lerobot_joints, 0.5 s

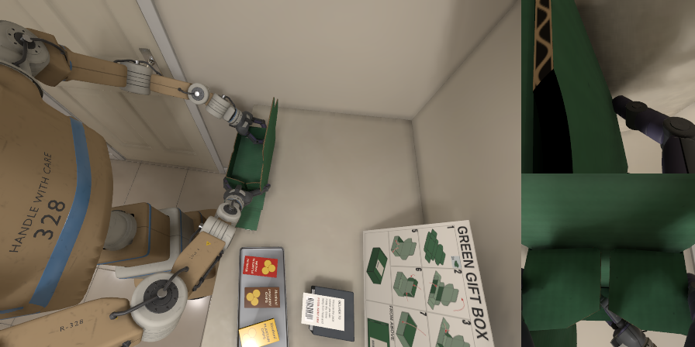R joints 59 -4 -111 50 -9 1 -18, 444 111 871, 27 69 -67, -93 36 0, 126, tips 0 -82 142, 0 76 145. L joints 26 32 -38 68 -21 -23 -58, 552 299 862, 68 -20 -70, 44 88 17, 6, tips 0 11 144, 0 -11 144. Torso joints 637. Base. Camera 475 -223 1670, 3 41 -91, 99 -16 -4
{"right_j1.pos": 59.0, "right_j2.pos": -3.5, "right_j3.pos": -111.4, "right_j4.pos": 50.2, "right_j5.pos": -9.3, "right_j6.pos": 1.0, "right_j7.pos": -18.3, "right_grip.pos": 100, "right_thumb_x.pos": 0.0, "right_thumb_y.pos": -82.3, "right_thumb_z.pos": 141.6, "right_index_x.pos": 0.0, "right_index_y.pos": 76.0, "right_index_z.pos": 144.6, "left_j1.pos": 26.0, "left_j2.pos": 32.0, "left_j3.pos": -38.0, "left_j4.pos": 68.3, "left_j5.pos": -21.3, "left_j6.pos": -23.1, "left_j7.pos": -57.9, "left_grip.pos": 5, "left_thumb_x.pos": 0.0, "left_thumb_y.pos": 11.3, "left_thumb_z.pos": 144.0, "left_index_x.pos": 0.0, "left_index_y.pos": -11.2, "left_index_z.pos": 144.4, "t1.pos": 636.7, "forward.pos": 0.0, "left.pos": 0.0, "turn_left.pos": 0.0}

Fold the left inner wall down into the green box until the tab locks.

{"right_j1.pos": 58.9, "right_j2.pos": -3.9, "right_j3.pos": -111.4, "right_j4.pos": 49.3, "right_j5.pos": -9.4, "right_j6.pos": 1.4, "right_j7.pos": -18.3, "right_grip.pos": 100, "right_thumb_x.pos": 0.0, "right_thumb_y.pos": -65.3, "right_thumb_z.pos": 148.0, "right_index_x.pos": 0.0, "right_index_y.pos": 49.7, "right_index_z.pos": 151.5, "left_j1.pos": 23.3, "left_j2.pos": 30.2, "left_j3.pos": -39.4, "left_j4.pos": 62.9, "left_j5.pos": -12.6, "left_j6.pos": -13.6, "left_j7.pos": -62.8, "left_grip.pos": 0, "left_thumb_x.pos": 0.0, "left_thumb_y.pos": 7.1, "left_thumb_z.pos": 142.8, "left_index_x.pos": 0.0, "left_index_y.pos": -2.7, "left_index_z.pos": 141.2, "t1.pos": 636.2, "forward.pos": -0.1, "left.pos": -0.2, "turn_left.pos": 0.0}
